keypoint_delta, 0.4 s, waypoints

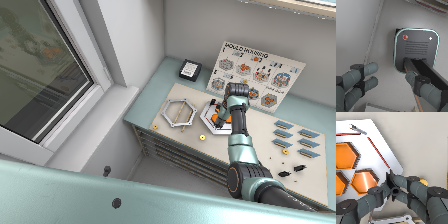R 259 716 369, -1 100 -4, -50 -3 -87, 2, tips 0 -9 145, 12 10 146, -12 11 146. L -226 719 47, 0 100 0, 99 0 -15, 38, tips 0 28 146, 12 -27 147, -12 -27 147. Base. Camera 826, 0 86 52, 100 0 0

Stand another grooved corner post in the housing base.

R503501502496499494500499502t500514493i500488495m500489495 L500500500t500500500i500500500m500500500 B500500500
